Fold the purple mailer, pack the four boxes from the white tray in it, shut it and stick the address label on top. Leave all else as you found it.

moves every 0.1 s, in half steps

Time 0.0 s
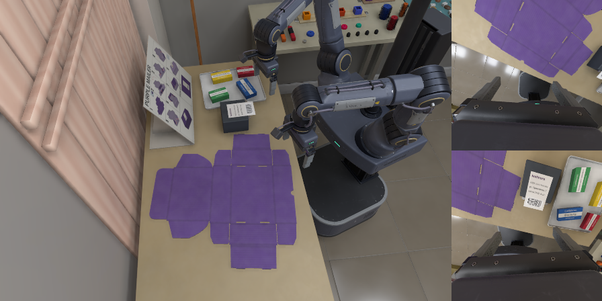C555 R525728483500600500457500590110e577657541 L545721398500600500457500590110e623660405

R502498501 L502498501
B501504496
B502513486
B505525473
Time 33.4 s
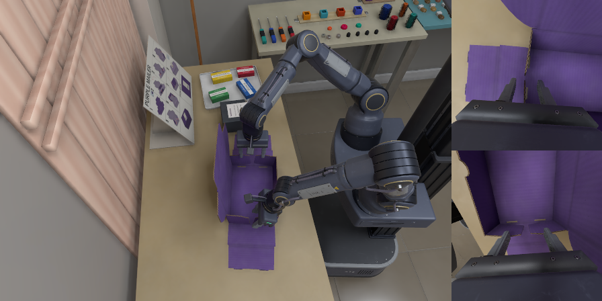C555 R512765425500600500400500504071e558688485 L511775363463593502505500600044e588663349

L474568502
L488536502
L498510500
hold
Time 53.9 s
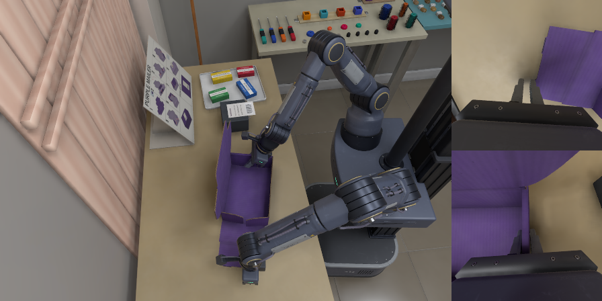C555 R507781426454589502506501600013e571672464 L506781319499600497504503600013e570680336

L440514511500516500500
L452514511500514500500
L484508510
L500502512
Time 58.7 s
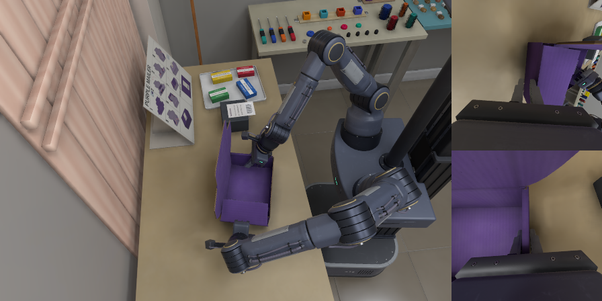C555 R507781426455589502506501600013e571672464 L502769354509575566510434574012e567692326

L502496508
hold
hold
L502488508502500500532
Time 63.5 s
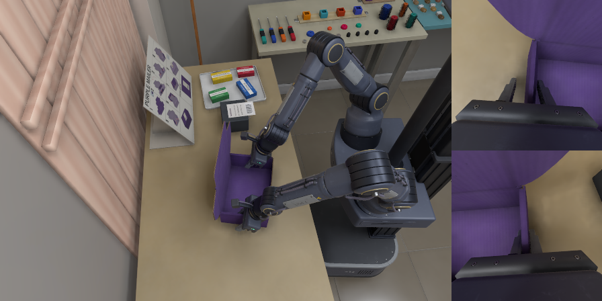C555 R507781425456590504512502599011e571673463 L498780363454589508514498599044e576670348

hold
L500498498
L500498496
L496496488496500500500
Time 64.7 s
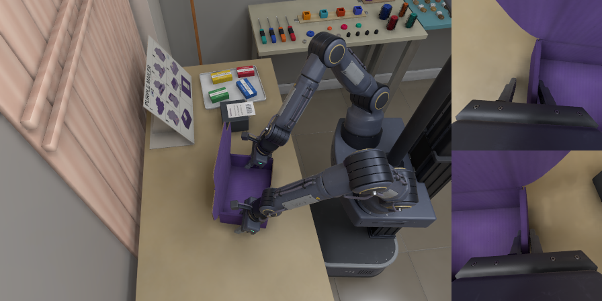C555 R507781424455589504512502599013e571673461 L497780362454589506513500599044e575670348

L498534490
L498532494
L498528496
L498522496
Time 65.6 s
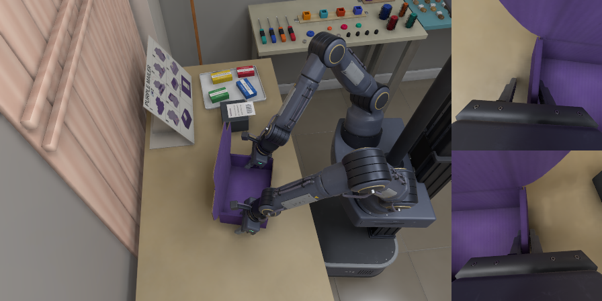C555 R507781424455589504512502599013e571673462 L497781361455589505512500599044e574670349

R502512510502504504500 L482488480500506504500
R502516512504504504500 L482486474
R502520510504504504500 L490490482
L492490482500500504500
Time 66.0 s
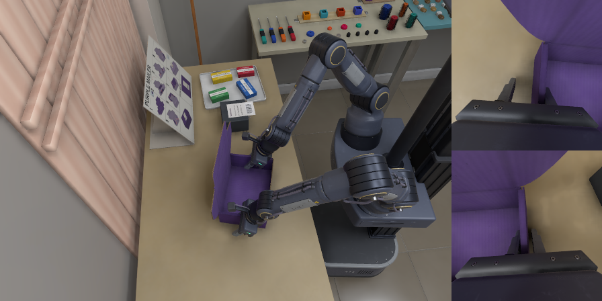C555 R507781425454589506515501599020e571673460 L495780359455589507516500599047e575671346

L492492482
hold
L494494484502498504507
hold
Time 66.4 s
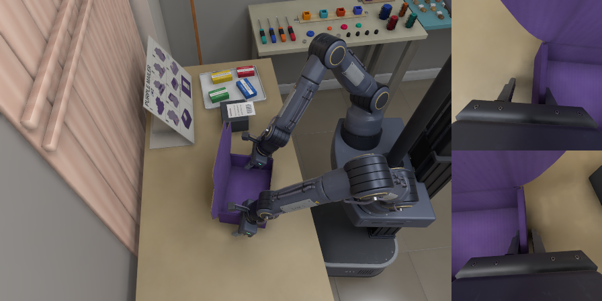C555 R507781425455589506515501599020e571673460 L495779359455589507516501599047e575671345

hold
L494498484
L494504484
L494510484
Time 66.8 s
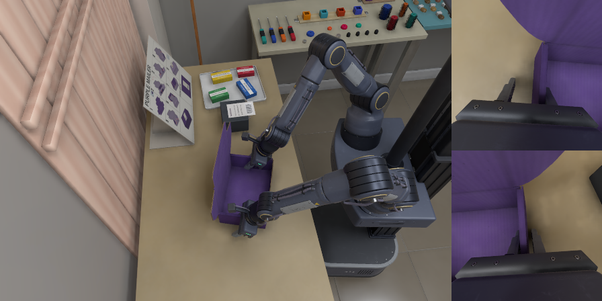C555 R507781425455589507515501599020e571673460 L495780359455589508516500599048e575672345

L494512484
L494520484
L496526484
L496532484
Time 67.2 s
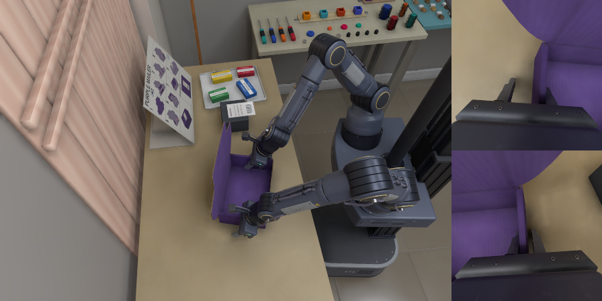C555 R507781425455589507516501599020e571673460 L495780359453588508516499599048e574672344

L496534484
L496530486
L496528490
L496524494
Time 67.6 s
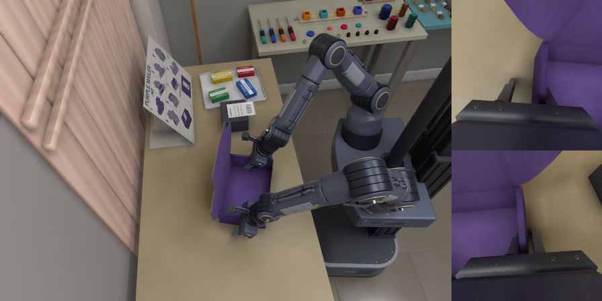C555 R507781425455589507516501599020e571673460 L495781359454589509516499599047e574673344

L498520496
L498518496
hold
hold
R506506506502498506540 L504508500496498502523
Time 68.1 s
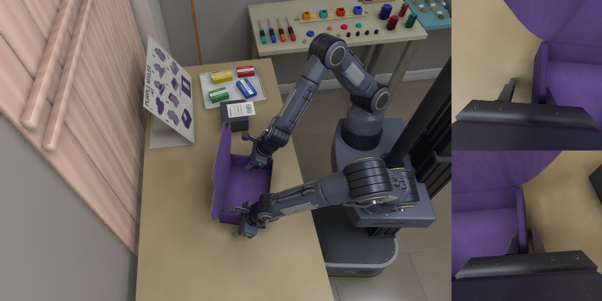C555 R507781425455589507516501599020e571673460 L495781359454589509516499599047e574673344

R514490504502498506540 L512492504
R532456499502498506540 L528462504
R546418495500498508540 L542430497
R554398501500498506540 L548404495
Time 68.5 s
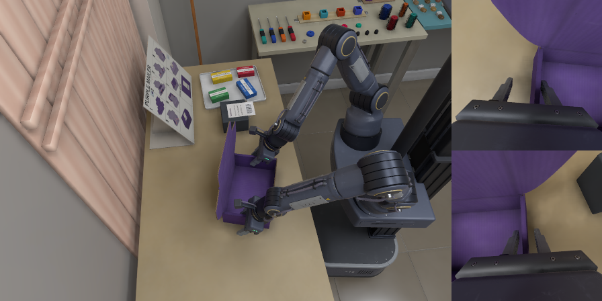C555 R514770424453588506515501599039e579667463 L501771359454588507516500599067e582667345

R546412517500500502540 L546406491502500498500
R521444554500500500527 L524412474508502482500
R499478590 L499418456515504464500
R486496608 L481424448521508456500
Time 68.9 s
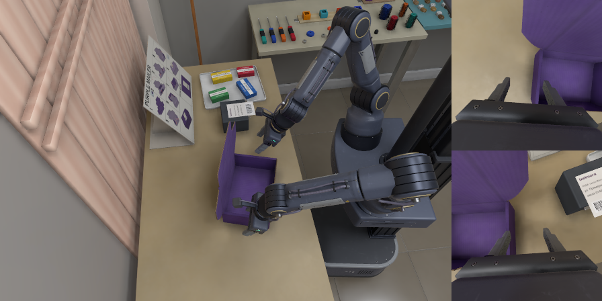C555 R517760438452588507515501599073e589660475 L504753352469594514517490598070e594663341

R486500606 L479426448525510454500
R488500598 L481432448523508456500
R489502584 L483442454519506462500
R487502580502498500500 L485450462517506468500
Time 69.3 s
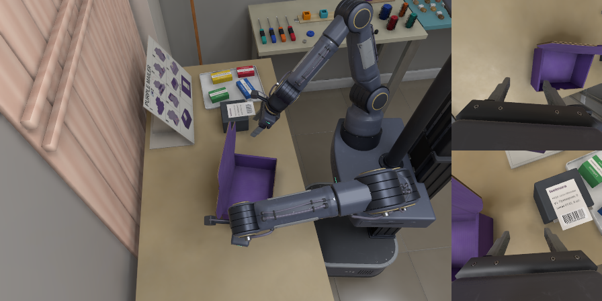C555 R514760457452588506514501599073e593659486 L500739342499595530516470594070e579672337

R477504590502494498500 L494470476510504480500
R466506601500490496500 L500490492504502492500
R456504603500484496500 L502500502
R448504599502478496500
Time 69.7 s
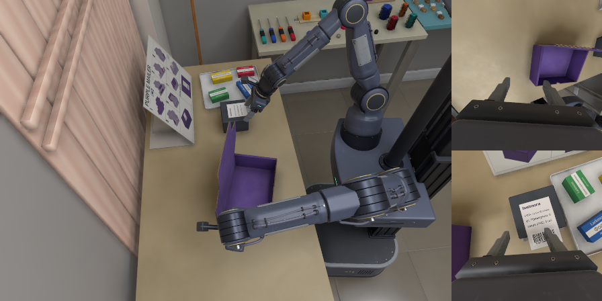C555 R506761478455589502505500600073e593662496 L499736340506594534515466593070e573678336

R443506593502476494500
R439506593502476494500
R441506591502474494500
R441506591502474494500e461558561
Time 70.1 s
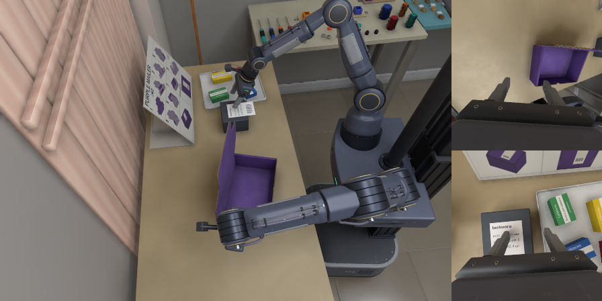C555 R493763498459591495487499599073e587670508 L499737340506594534515466593070e573678336

R441506589502474494500
R439506591502474494500
R437506591502474494500
R445504583502478494500
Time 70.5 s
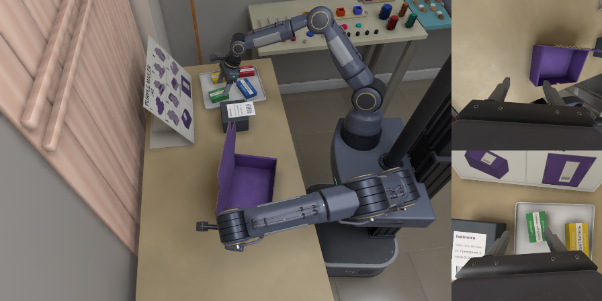C555 R480764517466593489469500595073e577685518 L499737340505594534515466593070e573678336

R467502553500486498500
hold
R500496500502500502500
hold
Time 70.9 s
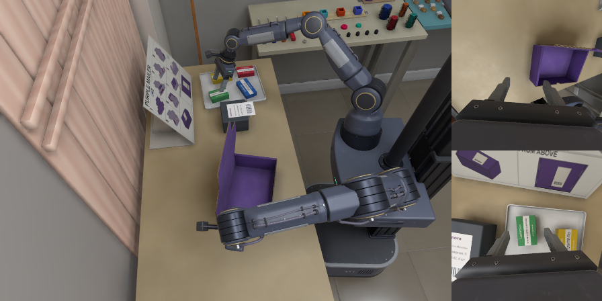C555 R477764521467594488465500594073e573691520 L499737340506594533515466593070e573678336

R500504500500500500495
R496532504500498500500
R494556506
R496562504
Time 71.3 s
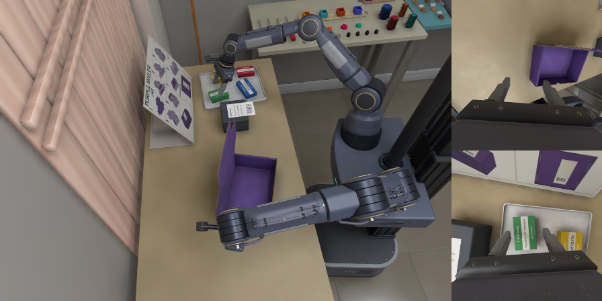C555 R476772522467594487464500593068e571694521 L499737340506594533515466593070e573678336

R500554502500500500495
R502538500
R502532502502500500495
R502534502
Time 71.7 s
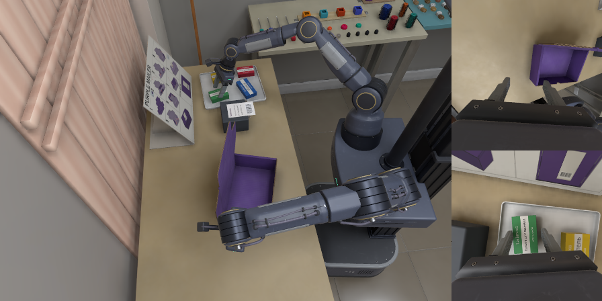C555 R476776522467593486464501593059e569697522 L500736339505594534516466593070e573678336

R500532506504500500495
hold
R500532508506500500495
hold
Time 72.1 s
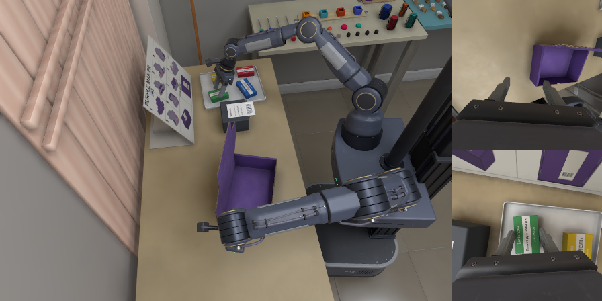C555 R476776521467593485463502593052e569698522 L499737339505594534515466593070e572678336

R498532510506502500494
Re498522514
Re504534528
Re505538532
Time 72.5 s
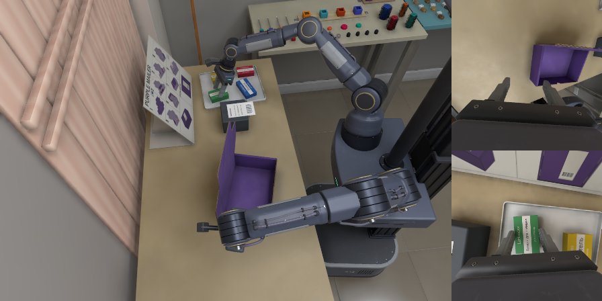C555 R476776521467593485463502593052e570701525 L499737339505594534515466593070e572678336

R500532510506500500505e504540530
Re504542528
Re504544526
Re502550526
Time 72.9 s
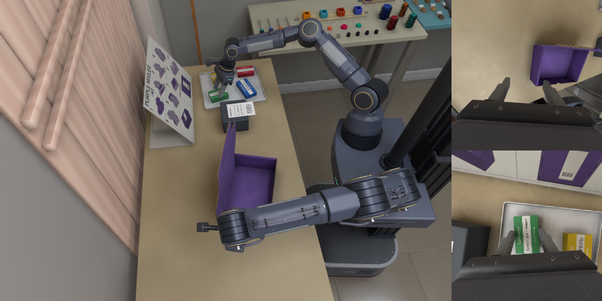C555 R476776521467593484463502593052e572707531 L499737339505594534515466593070e572678336

Re500552524
Re502552522
Re500556520
Re498562518
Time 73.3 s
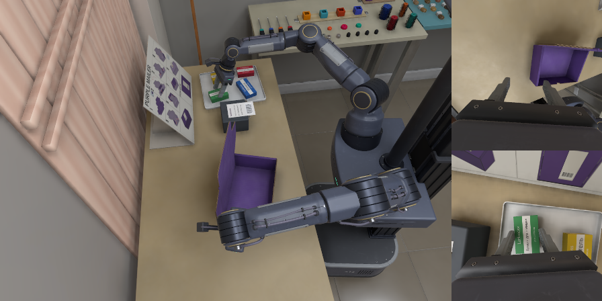C555 R476776521467593484463503593052e573717535 L499737339505594534515466593070e572678336

Re498548512
hold
hold
hold
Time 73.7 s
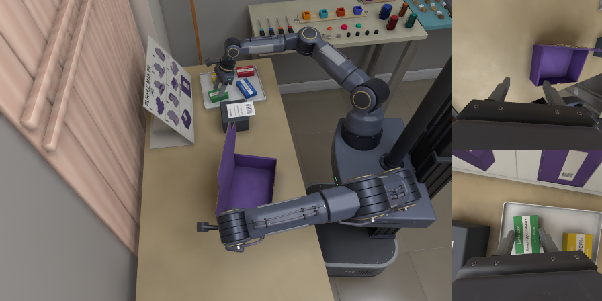C555 R476776521467593484463503593052e573721537 L499737339505594534515466593070e572678336

R502488500508502500500
R504448484
R503428444504504504500e502456488
R507438412502506506500e500462486
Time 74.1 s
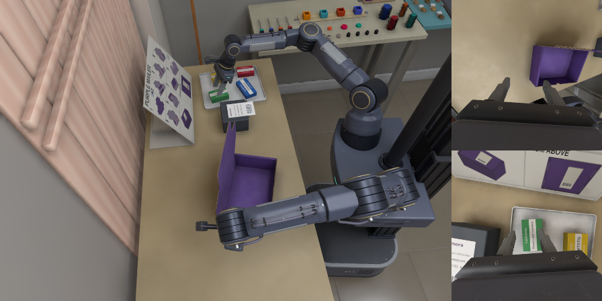C555 R476767514466593488465500594047e573715536 L499737340506594533515466593070e573678336

R508454396502508506500e496462482
R512460394500510506500e494460478
R522462398500512506500e496460478
R534460401500512504500
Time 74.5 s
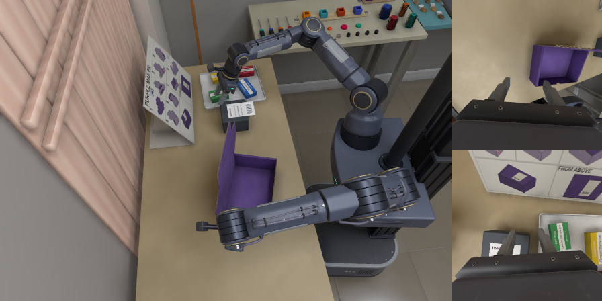C555 R479758492461592492473497596047e573707531 L499737340506594533515466593070e573678336

R544458405498514502500
R553458409498516502500
R559460413498518502500e508452474
R563460419498518500500e508458474
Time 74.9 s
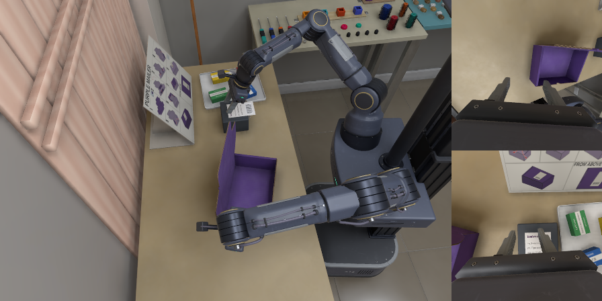C555 R490749473458591496485498599047e575695526 L499737340506594533515466593070e573678336

R567458417498518500500e505456468
R567460419498518500500e503456464
R563468415498518500500e495462458
R557474409498518498500e483470448
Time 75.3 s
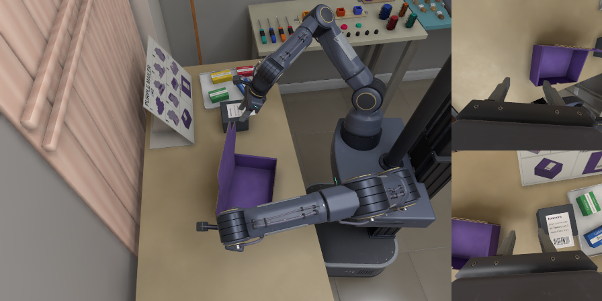C555 R504742455458591500498499600047e576686519 L499737340506594533515466593070e573678336

R548484401498516498500e469480438
R540492397498514498500e459490431
R528504394498512498500e451502423
R518512392498510496500e445510413
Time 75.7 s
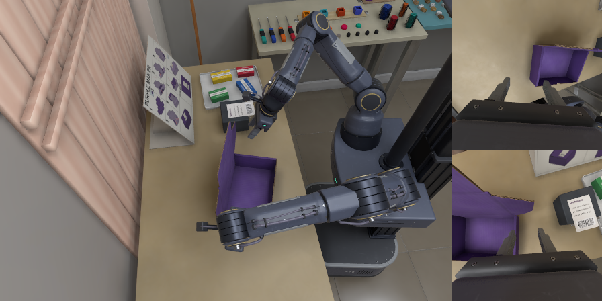C555 R511741432460591504508500600047e568683504 L499737340506594533515466593070e573678336

R506522392498508496500e443520409
R496528396498506498500e446526407
R488536398498504498500e452534405
R484538400500504498500e458538403
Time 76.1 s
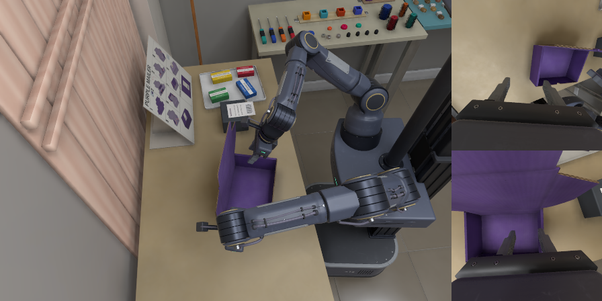C555 R509748410462592505513500599047e557688484 L499737340506594534515466593070e573678336

R482540398500504498500e464544399
R482540398498502498500
R482540402498502496500
R485536410498502498500
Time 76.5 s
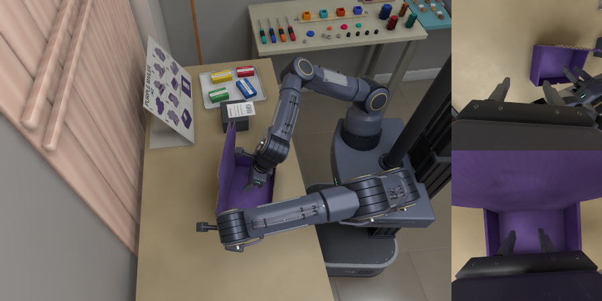C555 R506756390465593506515500599047e551697462 L499737339506594534515466593070e573678336

R491522444
R498506482
R500498502498500500500
hold
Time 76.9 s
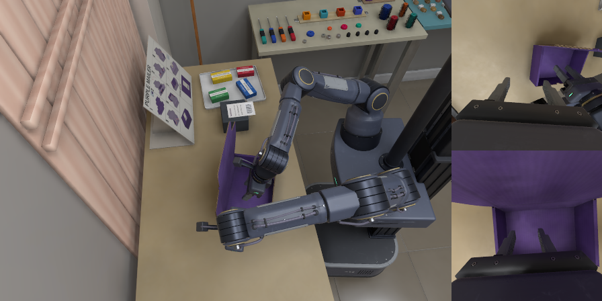C555 R505759383465594505516500599047e551700454 L499737340506594534515466593070e573678336

hold
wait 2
R502496504
hold
hold
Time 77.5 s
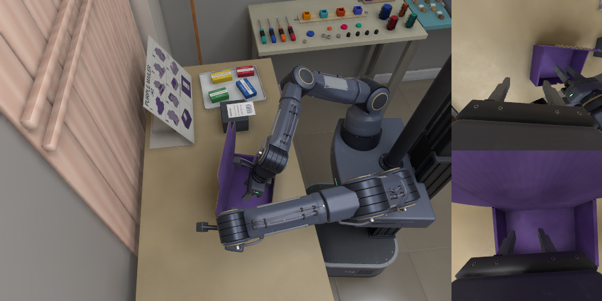C555 R505759383465594505516500599047e551700454 L499737339506594534515466593070e573678336

hold
R497468534500498500527e498490528
R491438566e503472558
R489422580500498498500e509464566
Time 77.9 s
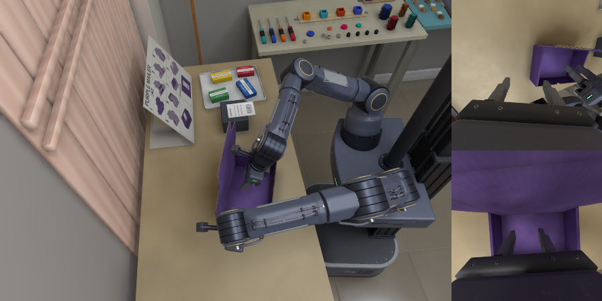C555 R503750392465594505515500599047e552697461 L499737340506594534515466593070e573678336

R491426576e511468558
R489424578502498498500e515470558
R491428580502496498500
R489430584500496498500
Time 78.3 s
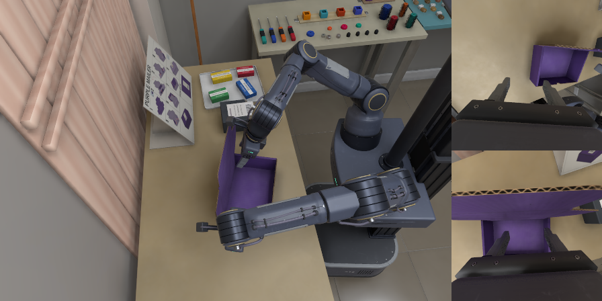C555 R501735408467594505512499599074e555690473 L499737339506594534515466593070e573678336

R491438588500496498500
R491446592500496498500e521482564
R492454596502494500500e521488566
R494462598502494500500
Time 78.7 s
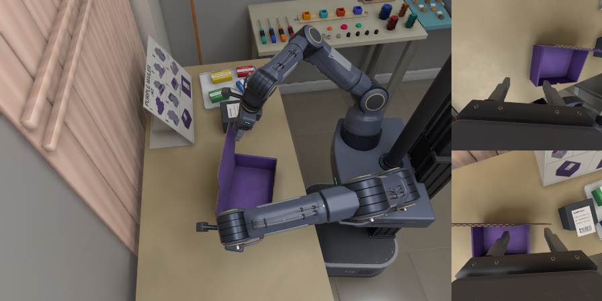C555 R498724428467594504508499600074e560685487 L499737339506594534515466593070e573678336

R494466602500494500500
R494476602500494498500
R494484604500492500500e529500566
R494492606500492500500e531506568
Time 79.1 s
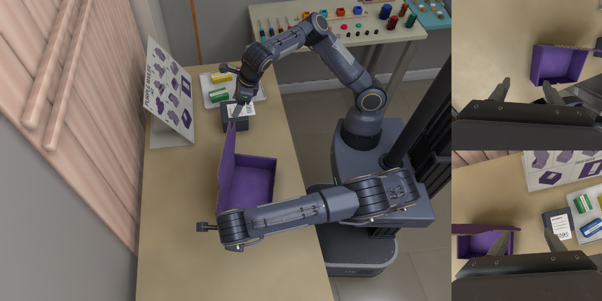C555 R497720450467595502503499600074e567683502 L499737339506594534515466593070e573678336

R492500608500490500500e533508565
R490510604500490500500e531510560
R488520602500490500500e527516556
R484532598500488500500e521522552
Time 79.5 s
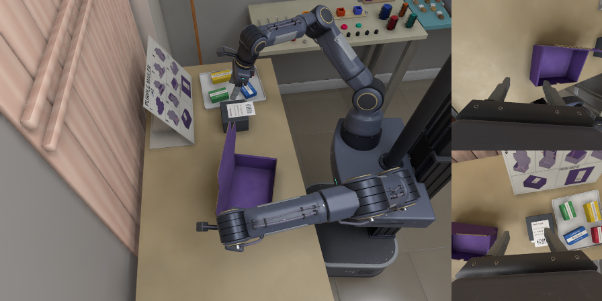C555 R494722469467595499496500600074e574685516 L499737340506594534515466593070e573678336

R482540596500488502500e517528550
R479548590500488502500
R477554584500488502500
R475562580500488502500
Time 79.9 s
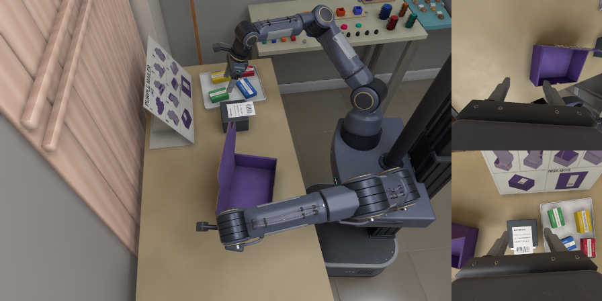C555 R489732489467594496487500599074e578691526 L499737340506594534515466593070e573678336

R475566576500488500500
R475568574500486500500e492552530
R473570572500486502500e490556528
R473574572500488502500e490558524
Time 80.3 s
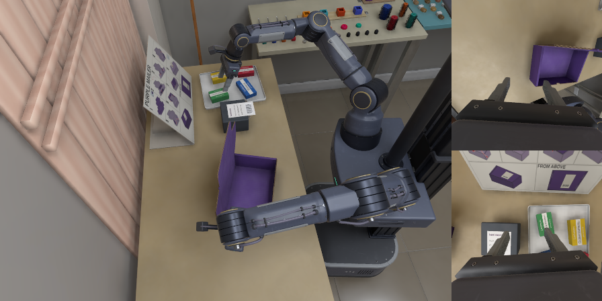C555 R483749507467594492476500597074e577701532 L499737340506594534515466593070e573678336

R473570570500488502500e488556518
R473570568500486502500e484558514
R475566564500488502500
R485542540500492502500
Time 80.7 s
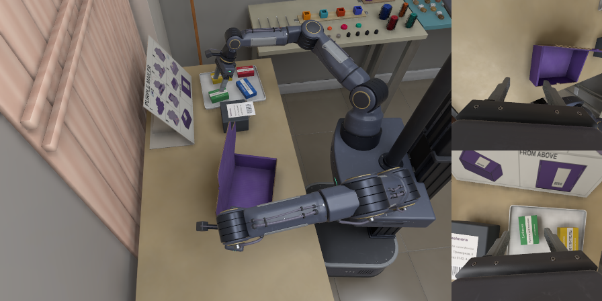C555 R477764521467594488467500594074e575713536 L499737340506594533515466593070e573678336

R496512514
R502496500
hold
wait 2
R502498498
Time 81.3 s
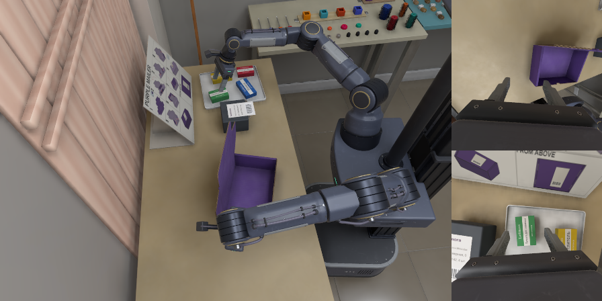C555 R477764522467594488466500594074e574714536 L499737340506594533515466593070e573678336

R502498496
hold
hold
hold
R504538498
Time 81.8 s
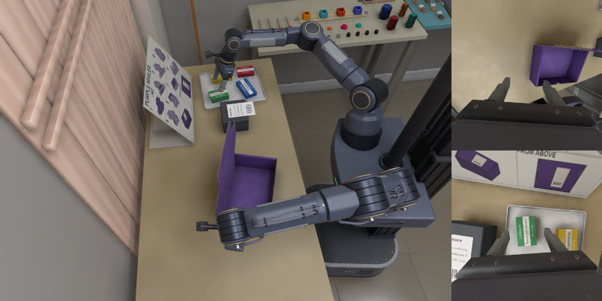C555 R477764521467594488466500594074e574714536 L499737340506594533515466593070e573678336

R504576496
R502580498e498544510
R500552498
R502524498
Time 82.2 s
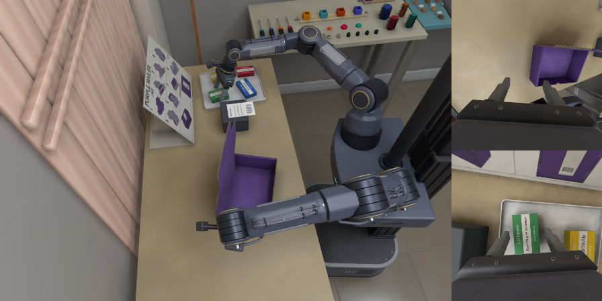C555 R477779521467594488466500594074e574721538 L499737340506594533515466593070e573678336

hold
hold
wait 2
R502498500500502500495
hold
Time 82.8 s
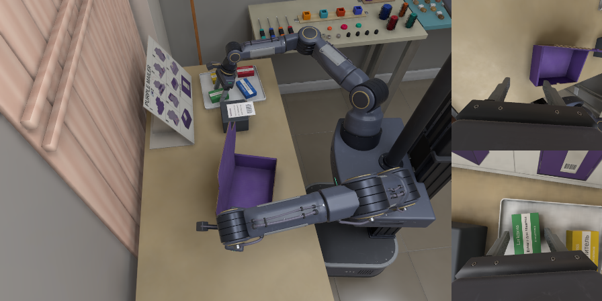C555 R477779521467594488466500594074e574722538 L499737340506594533515466593070e573678336

hold
hold
R502498500500500500495
hold
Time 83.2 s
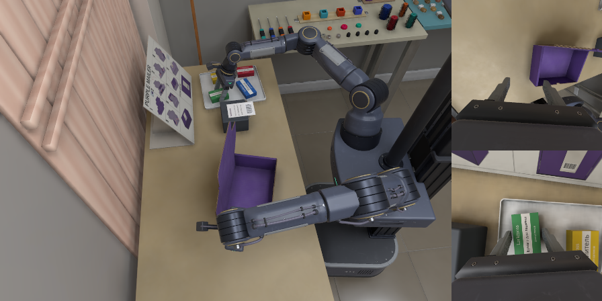C555 R477779521467594488467500594064e574721538 L499737340506594533515466593070e573678336

R502498500500500500495
hold
R502498500500500500495
hold
